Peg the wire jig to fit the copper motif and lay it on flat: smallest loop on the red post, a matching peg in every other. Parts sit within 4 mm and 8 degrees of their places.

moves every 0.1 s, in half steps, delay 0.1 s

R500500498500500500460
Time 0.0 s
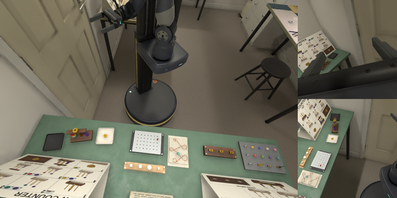C558 R438614430422507437437499578110e521535451

R505506485501496496460
R512516466501490492460
R521524441500482488460
R527534422501474482460
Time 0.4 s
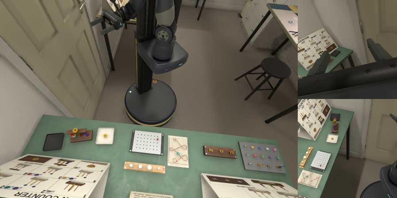C558 R440616425426511433433502574084e521535451

R530540412504472480460
R533540408506470481460
R533540406508468481467
R533540406510466481500
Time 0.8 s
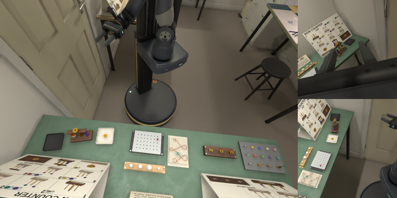C558 R446625406444522420420511559048e517536449

R535540409509468483500
R535540409509468485500
R537540407510466488500
R536542405514466488500
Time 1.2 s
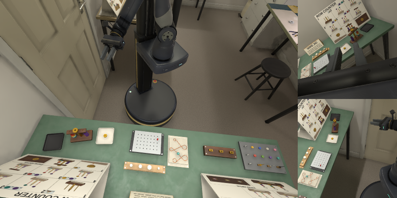C558 R453633386468533411409517539028e510537443

R538542405514466490500
R538542405514468492500
R536542405513470494500
R536542405515472497500
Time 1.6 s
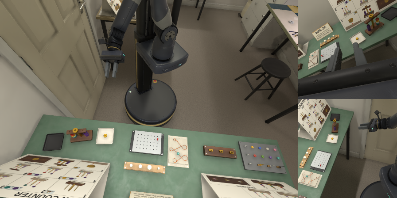C558 R461643365493544410404521518028e502541434

R536544403514472499500
R536542403512474500500
R533540406512476502500
R531542406511478504500
